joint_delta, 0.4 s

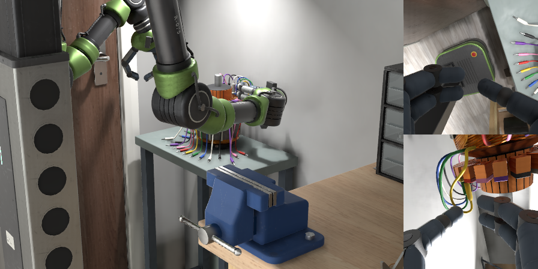R joints -14 6 75 -82 27 -5, 582 91 181, 15 99 1, -98 15 12, 17, tips 0 -18 145, 12 16 147, -12 16 147. L joints 16 -15 140 21 -103 145, 334 272 209, -18 8 -98, 86 -47 -19, 13, tips 0 16 130, 12 -14 131, -12 -14 131. Torso joints 665. Base. Camera -619 -1354 672, 55 77 -32, 81 -59 -1

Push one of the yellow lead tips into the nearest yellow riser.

R479513476520481479501t500500500i500500500m500500500 L500500500500500500501t500500500i500500500m500500500 B500500500
